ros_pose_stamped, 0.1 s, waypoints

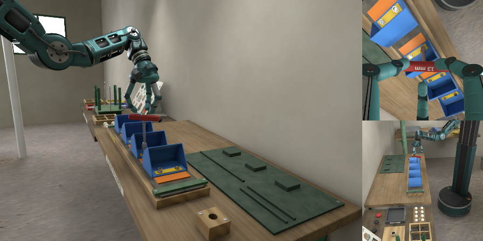R 546 -231 1071, 0 0 -100, 27 96 0, 49, tips 0 -34 151, 28 16 151, -28 16 151. Base. Camera -144 -627 1242, 90 34 -26, 36 -93 4
pose: {position: {x: 0.5458, y: -0.2313, z: 1.0711}, orientation: {x: -0.138, y: -0.990, z: 0.001, w: 0.002}}
gripper: {position: 0.0491}
thumb: {thumb_x: 0.0000, thumb_y: -0.0343, thumb_z: 0.1511}
index: {index_x: 0.0279, index_y: 0.0161, index_z: 0.1508}
middle: {middle_x: -0.0278, middle_y: 0.0161, middle_z: 0.1510}
base: {forward: 0.0000, left: 0.0000, turn_left: 0.000}

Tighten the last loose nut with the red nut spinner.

pose: {position: {x: 0.5458, y: -0.2297, z: 1.0708}, orientation: {x: -0.139, y: -0.990, z: 0.000, w: 0.001}}
gripper: {position: 0.0596}
thumb: {thumb_x: 0.0000, thumb_y: -0.0384, thumb_z: 0.1522}
index: {index_x: 0.0329, index_y: 0.0192, index_z: 0.1520}
middle: {middle_x: -0.0328, middle_y: 0.0192, middle_z: 0.1522}
base: {forward: 0.0001, left: 0.0000, turn_left: 0.000}
